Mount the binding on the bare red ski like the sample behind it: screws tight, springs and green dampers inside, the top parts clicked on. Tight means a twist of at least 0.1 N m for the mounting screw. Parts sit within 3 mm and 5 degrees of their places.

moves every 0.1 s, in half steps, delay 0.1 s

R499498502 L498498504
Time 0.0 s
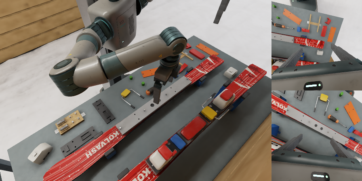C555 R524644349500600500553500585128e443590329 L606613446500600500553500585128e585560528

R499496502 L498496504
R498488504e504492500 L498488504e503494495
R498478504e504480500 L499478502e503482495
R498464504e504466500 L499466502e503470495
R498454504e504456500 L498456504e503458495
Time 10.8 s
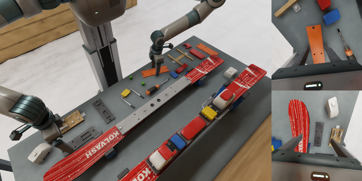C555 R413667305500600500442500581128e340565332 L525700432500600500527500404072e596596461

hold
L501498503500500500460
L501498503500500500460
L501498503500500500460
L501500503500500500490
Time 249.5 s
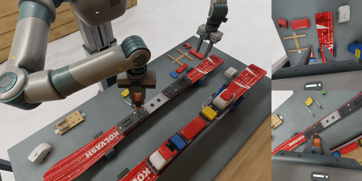C555 R496639332500600500599500484029e414584313 L596668435500600500562500422050e603571515

R497508501500558500500
R497508501500524500500
hold
hold
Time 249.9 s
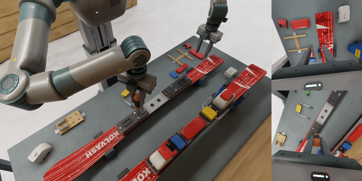C555 R495639332500600500587500451029e414586314 L595668435500600500562500422050e603571515

hold
R497498501501488498500
R497490501501468498500e500478496
R497488501500428500500e498454490
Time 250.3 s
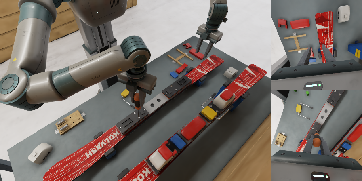C555 R495639332500600500589500454029e414586314 L595668435500600500562500422050e603571515

R497488501498392499500e498450490
R496492503498366499500e501462494
R496496503500356500500
R497496501500352500500
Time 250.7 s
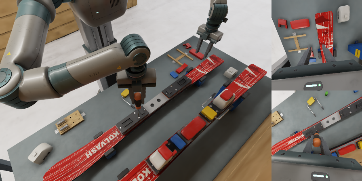C555 R495637332500600500597500522029e413579312 L595668435500600500562500422050e603570515

R497498501500350500500
R497498501500350500500
R497498501500350500500
R497498501500350500500e505482498
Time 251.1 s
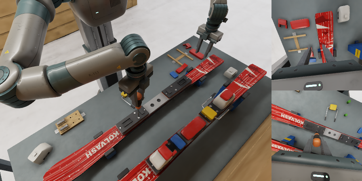C555 R496637332500600500556500583029e413578312 L596668435500600500562500422050e603570515

R496498503500350500500
R498498504498350499500
R496498503498350499500
R497498501498350499500
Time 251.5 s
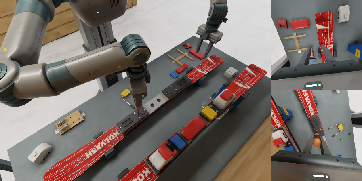C555 R496637333500600500474500597029e413575312 L595668435500600500562500422050e603570515

R497498501500350500500
R497498501500350500500e501486498
R497498501500350500500
R496498500498350499500
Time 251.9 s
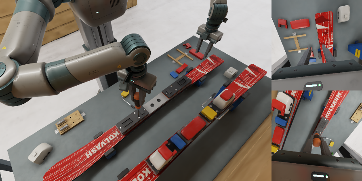C555 R496637333500600500406500534029e413573311 L596668435500600500562500422050e603570515

R496498500498350499500
R496498500500350500500
R496498500500350500500
R497498501500350500500
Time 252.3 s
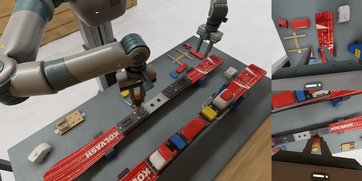C555 R495637332500600500413500451029e413572311 L595668435500600500562500422050e603570515

R497500501500360500500e503490499
R497508501500412500500
R497516501500476500500
R497514501500550500500
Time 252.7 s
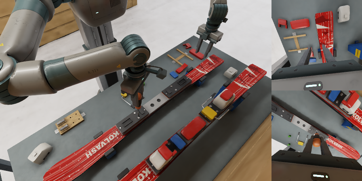C555 R495638332500600500453500411029e413571311 L595668435500600500562500422050e603571515

R497510501501602498500
R497508501501634498500
R497508501501646498500
R497508501500650500500e504514502
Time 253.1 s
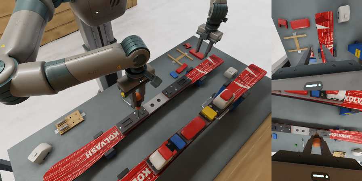C555 R495639332500600500410500457029e413573311 L595668435500600500562500422050e603571515

R499508502500652500500e504512502
R497508501500652500500e504512502
R497508501500652500500
R497508501501652498500
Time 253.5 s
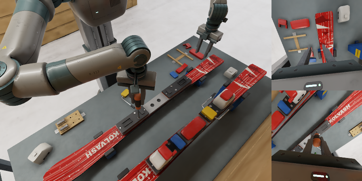C555 R496639333500600500405500530029e413574312 L595668435500600500562500422050e603570515

R497508501501652498500
R497508501501652498500
R497508501500652500500
R497508501500652500500e501518503
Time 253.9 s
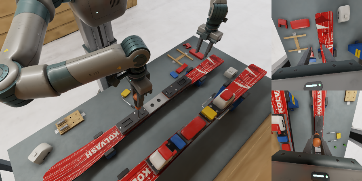C555 R495639332500600500460500592029e413577312 L595668435500600500562500422050e603571515

R497508501500652500500e501516503
R497508501501652498500e503516504
R498508499501652498500e503518504
R496508498501652498500e503518504
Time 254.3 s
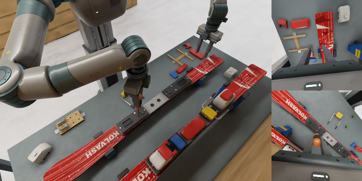C555 R496639332500600500543501590029e413579312 L595668435500600500562500422050e603570515

R496508500501652498500
R496508500501652498500
R496508500501654498500
R496508500501654498500
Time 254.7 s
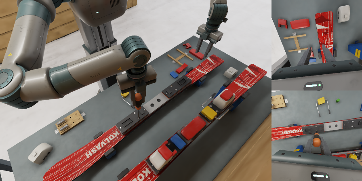C555 R495639332500600500599500516029e413582313 L595668435500600500562500422050e603571515

R497508501500644500500
R497508501500604500500
R497508501500558500500
hold
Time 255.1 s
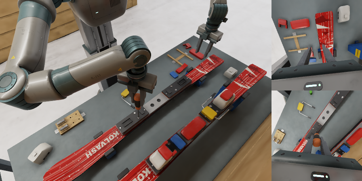C555 R496639332499600500590501456029e414584313 L595668435500600500562500422050e603570515

hold
R496508500499504497500
hold
hold
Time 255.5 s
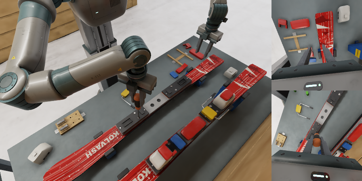C555 R495639332500600500587500451029e414585313 L595668435500600500562500422050e603570515

hold
R497498501500488500500e501492498
R497490501500468500500
R497488501500428500500
R497488501501392498500
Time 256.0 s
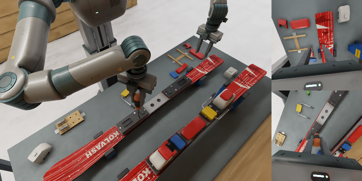C555 R495639332500600500592500460029e414583313 L596668435500600500562500422050e603571515

R497492501500366500500
R496496503500356500500e504482497
R497498501500352500500
R497498501500350500500
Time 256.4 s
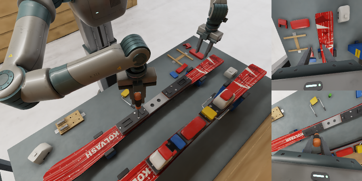C555 R496638332500600500597500522029e413581313 L595668435500600500562500422050e603570515

R498498499500350500500
R497498501500350500500
R496498503500350500500e499486497
R496498503498350499500
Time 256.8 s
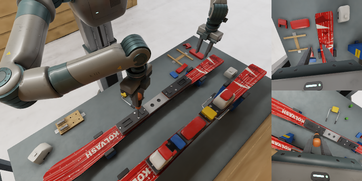C555 R496638332500600500547500588029e413579312 L596668435500600500562500422050e603570515

R496498503498350499500
R496498503500350500500
R497498501500350500500
R497498501500350500500e501486498
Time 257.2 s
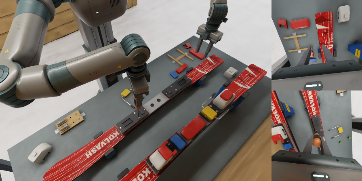C555 R495638333500600500454500589029e413577312 L595668435500600500562500422050e603570515

R497498501500350500500
R497498501500350500500
R497498501500350500500
R497498501500350500500
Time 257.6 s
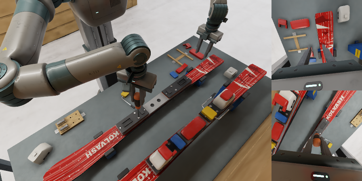C555 R495638333500600500406500534029e413575312 L595668435500600500562500422050e603570515

R496498500500350500500e503488499
R496498500500350500500
R496498500501350498500
R496500500501360498500
